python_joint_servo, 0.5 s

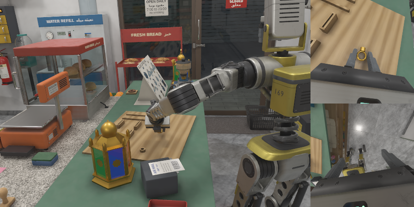R joints 154 38 -125 90 -44 101 -139, 388 -217 416, 0 0 -100, 0 -100 0, 110. L joints 90 123 -121 118 -68 27 -52, 288 455 44, 64 -26 -72, -37 -93 0, 31. Torso joints 466. Base. Camera -832 767 603, 91 -24 -34, -27 -96 -5
right.servo_j([2.684, 0.660, -2.185, 1.575, -0.762, 1.763, -2.419])
right.gripper.move(0.110)
left.servo_j([1.570, 2.152, -2.104, 2.054, -1.183, 0.476, -0.907])
left.gripper.move(0.031)
torso.move(0.466)
base.move(0.000, 0.000, 0.000)

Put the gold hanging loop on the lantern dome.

right.servo_j([2.684, 0.660, -2.185, 1.573, -0.762, 1.764, -2.420])
left.servo_j([1.267, 1.943, -1.696, 2.105, -1.589, 0.816, -0.257])
left.gripper.move(0.018)
